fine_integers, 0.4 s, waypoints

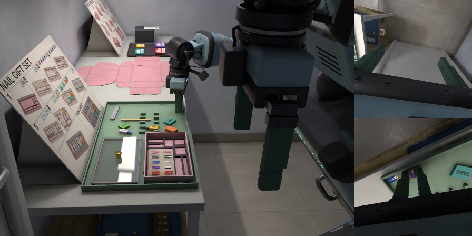R 427 -485 18, 0 0 -100, 19 98 0, 17. L 387 261 332, 0 0 -100, 0 100 0, 110. Base. Camera 494 582 536, -5 -88 -46, -100 5 2
42652,-48509,1834,3001,31219,-55,1707,38704,26087,33240,6,31408,-3,11000,0,0,0

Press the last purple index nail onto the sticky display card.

42855,-48105,1710,3003,31213,-55,1707,38699,26096,33239,2,31408,-1,11000,11,-2,2
